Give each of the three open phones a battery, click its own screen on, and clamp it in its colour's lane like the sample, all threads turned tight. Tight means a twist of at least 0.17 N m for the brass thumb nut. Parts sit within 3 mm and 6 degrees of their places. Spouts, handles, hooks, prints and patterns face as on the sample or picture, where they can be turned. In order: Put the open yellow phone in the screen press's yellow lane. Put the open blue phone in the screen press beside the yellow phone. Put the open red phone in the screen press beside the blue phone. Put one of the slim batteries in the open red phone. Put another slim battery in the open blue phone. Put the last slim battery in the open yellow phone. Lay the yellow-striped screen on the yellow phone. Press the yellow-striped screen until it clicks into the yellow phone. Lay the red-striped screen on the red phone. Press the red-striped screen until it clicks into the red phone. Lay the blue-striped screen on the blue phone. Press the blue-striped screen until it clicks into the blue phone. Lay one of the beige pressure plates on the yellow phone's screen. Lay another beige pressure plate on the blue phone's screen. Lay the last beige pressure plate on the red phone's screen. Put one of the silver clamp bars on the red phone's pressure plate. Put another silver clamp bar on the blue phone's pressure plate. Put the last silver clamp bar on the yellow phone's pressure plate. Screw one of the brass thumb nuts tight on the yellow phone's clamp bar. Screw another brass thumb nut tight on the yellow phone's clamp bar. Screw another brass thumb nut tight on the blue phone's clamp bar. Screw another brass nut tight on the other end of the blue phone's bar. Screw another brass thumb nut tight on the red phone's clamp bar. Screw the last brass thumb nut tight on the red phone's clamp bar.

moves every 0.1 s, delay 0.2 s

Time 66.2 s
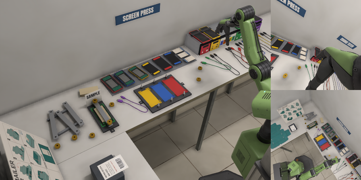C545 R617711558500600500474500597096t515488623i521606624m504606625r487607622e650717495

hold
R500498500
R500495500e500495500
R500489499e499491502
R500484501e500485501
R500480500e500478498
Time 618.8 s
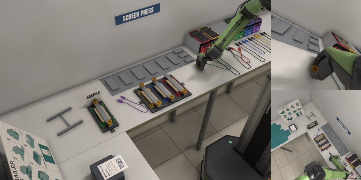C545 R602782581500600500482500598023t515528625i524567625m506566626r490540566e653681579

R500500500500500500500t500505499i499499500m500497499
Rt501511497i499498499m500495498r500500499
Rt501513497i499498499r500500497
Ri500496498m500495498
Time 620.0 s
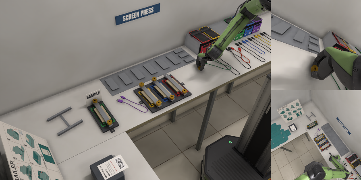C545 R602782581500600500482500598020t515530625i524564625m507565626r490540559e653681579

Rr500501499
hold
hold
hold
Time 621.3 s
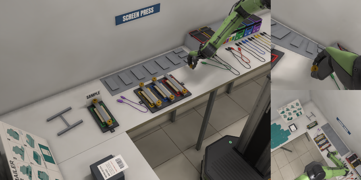C545 R586772573498600503470497595020t515530625i524564625m507565626r490542557e644681578

R453495481500493499500
R453495481500493499500
R455495482499493499500
R463496485499494499500
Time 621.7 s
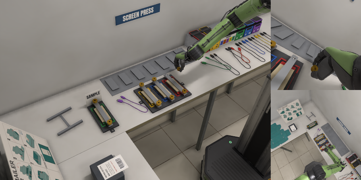C545 R563770564499600504457496590020t515530625i524564625m507565626r490542557e633689570

R474498488499496499500t500512497r499501499
R487498493499498500500t500510497i500497499
hold
hold
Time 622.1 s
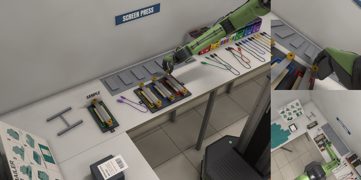C545 R546769557501600503449498586020t515530625i524564625m507565626r490542557e623694561

R501500501
hold
hold
hold
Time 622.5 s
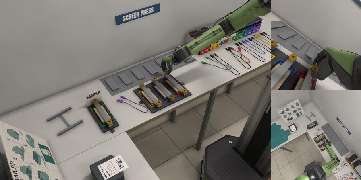C545 R546769557501600503449498586020t515530625i524564625m507565626r489543556e623694561

R500502500
R499505500500499499500
R499507500
R500507499499500499500
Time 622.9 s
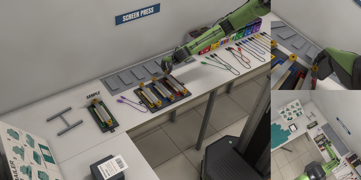C545 R545769557501600503449498586020t515530625i524564625m507565626r489543556e623694561

R500505499
R500503500
hold
Rt501511497i499497500
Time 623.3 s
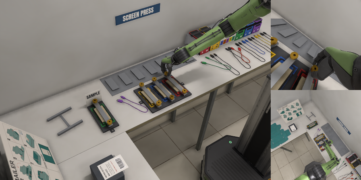C545 R545772557502600502448500586020t515530625i524564625m507565626r489543556e622695559

Rt501513497m499493498
Ri499496500
Rt501514496i499496499
hold
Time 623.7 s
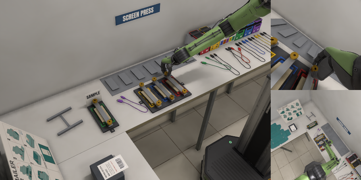C545 R545772557502600502448500586020t515530625i524564625m506565625r489543556e622695559

hold
R501501500500508499500
R501501500500515499500t501511497i500497499m500495498
R500501501500518500500t500503499i500499499m500498499
R501501501500517500500t500499500i500501500m500501500
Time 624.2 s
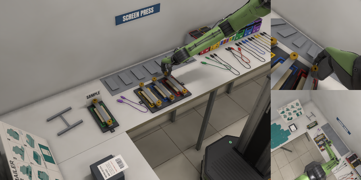C545 R545772557502600502450500586020t515530625i524564625m506565626r489543556e621696558

R502501501500510501500t500498500i500502500m500502500
R501501503499501503500t500497500i500503500m500503500
R496501503499494503500t500496500i500504500m500504500
R491500502499490501500t500492500i500506500m500506500r500498504
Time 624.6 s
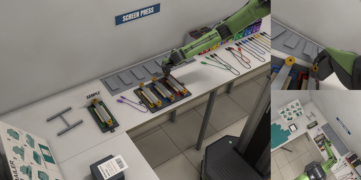C545 R545772557503600501472500596022t515529625i524565625m506566626r489543556e618697554

R486500502500488500500t500494499r500499505
R483500505501487501500t500495499r501499505
R483499514502488502500m501500500r501499506
R489499522503491502500t500501500
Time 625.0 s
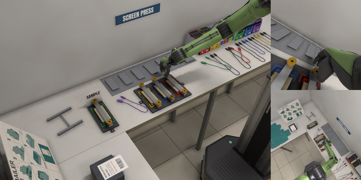C545 R543773558500600500463500593034t515522625i524570625m506571626r489542558e618696556

R506499523503495501500t499503500r500499504
R522499518503498501500t497504500
R528500503501500500500
R524501486498501499500t494496501
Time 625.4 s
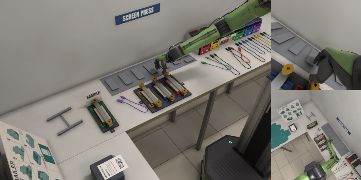C545 R538772565498600503448496586036t520521624i524572625m507572625r490540565e618693560

R509501476497500499500t497494501
R494501475497499498500t499494501
R482501484t501496501
R476500497499500500500t504499501
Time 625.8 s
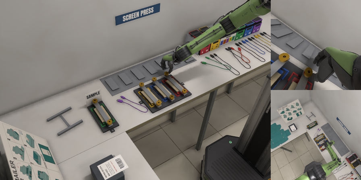C545 R546773563498600502448497586034t512523624i524572625m507572625r490540566e624693563

R479500511501500501500t505502500
R488500522502501502500t504506500
R506499525503501502500t501507499
R522499519t499505499
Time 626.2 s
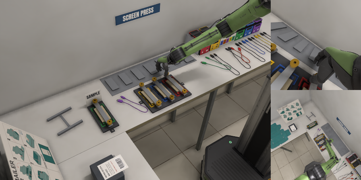C545 R539773559499600501447499585042t513515625i524572625m507572625r490540566e618695557

R528500502
R524500485499500498500t495497500
R509500476497500498500t497493501
R494501475497500499500t499493501
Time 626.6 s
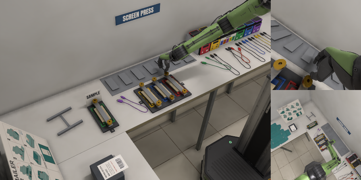C545 R543773567497600504448495585029t517528623i524572625m507572625r490540566e622692563

R481501483t501494501
R475500496499499500500t504497501
R479500512501499501500t505501500
R488499523503500501500t503504500
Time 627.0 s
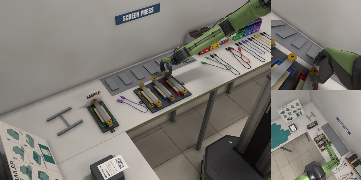C545 R544773559499600501448499585037t511520624i524572625m507572625r490540566e621695559

R506498524503501501500t501505500
R522498518502501501500t498505500
R528500502t495503500
R524501486498500499500
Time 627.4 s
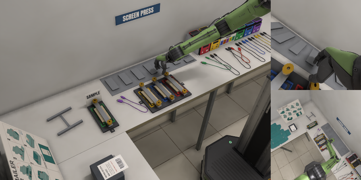C545 R537773564498600503448497585040t518518625i524572625m507572625r490540566e618693559

R510501476497500498500t496494500
R496500475497500498500t499492500
R492500483t501494500
R496500493t504497500
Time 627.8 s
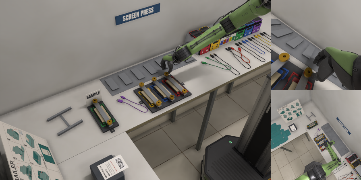C545 R547773563499600502448498586032t512525624i524572625m507572625r490540566e624693562

hold
Rt502501500
Rt501502500
hold
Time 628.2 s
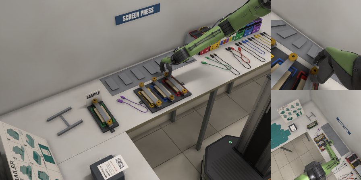C545 R544773558500600500448499586038t514519624i524572625m507572625r490540566e622695560

R498500500t500502500i500499500m500499500
R489500500500499500500t500505499i499498500m500496499
R480499502500499501500t501513498i499494499m499493498r500500497
R480499512501500501500t502522495i499491498m499490497
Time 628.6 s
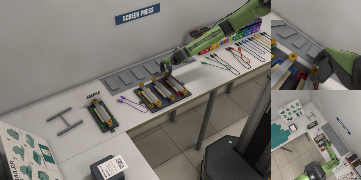C545 R544773558500600500448499586036t515521624i524572625m507572625r490540566e622695560

R487499523503500501500t502521495m499493497r500500497
R505499525503500501500t498494501i501505501m500506501r500500502
R521498519502501501500m501509503r500500503
R525499502
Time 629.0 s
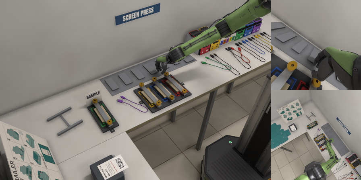C545 R537773561499600502448498585016t516534622i523565624m506564623r490540563e617694558

R521499486498500499500
R507500476
R493501476497499498500t501496501
R482501484t502498501
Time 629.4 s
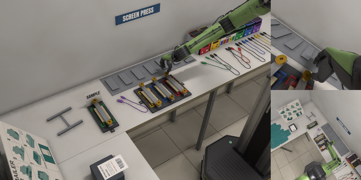C545 R545773566498600504448496586030t514526624i524571625m507571625r490540566e624692563

R476501496499499500500t504500501
R477500511501500501500t505503500
R486499523502501502500
R505499525503501502500t501504499
